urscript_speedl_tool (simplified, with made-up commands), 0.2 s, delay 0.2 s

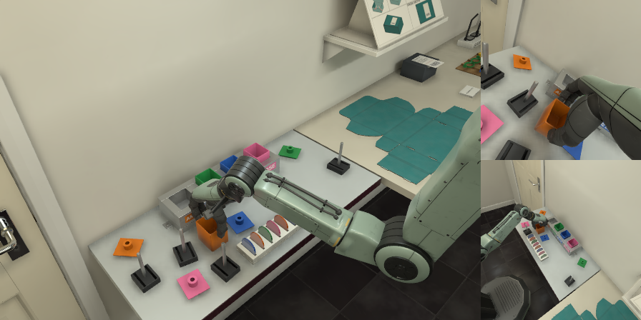R -105 776 718, 0 100 0, -65 0 76, 61, tips 20 16 149, 31 96 150, 8 96 150, -13 49 75. Base. Camera 843, -2 62 79, 100 4 0

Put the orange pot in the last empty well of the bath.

speedl(in_tool([0.000, 0.000, -0.028, 0.00, 0.00, 0.00]), a=5)
rq_move(151)
set_thumb([0.000, 0.000, 0.000])
set_index([0.000, 0.000, 0.000])
set_middle([0.000, 0.000, 0.000])
set_ring([0.000, 0.005, -0.014])
set_base([0.000, 0.000, 0.00])
